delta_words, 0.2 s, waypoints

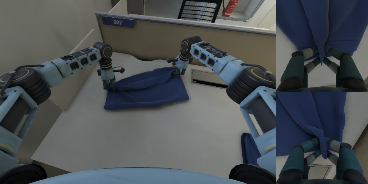R 249 530 526, -1 99 17, -7 -17 98, 0, tips 19 -9 129, 19 7 128, -19 8 129, -19 -7 129. L -158 531 394, 2 97 -26, 7 -26 -96, 1, tips 19 9 129, 19 -8 128, -19 -7 128, -19 7 129. Base. Head 0 55. Camera 1310, 0 82 57, 100 0 0

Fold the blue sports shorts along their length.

R down 1 away 3 tipaway 0t500524485i500467475m500466473r500535472 L down 1 away 1 tipaway 1 close 1t500475484i500534475m500533475r500466474 B500500500 E500500
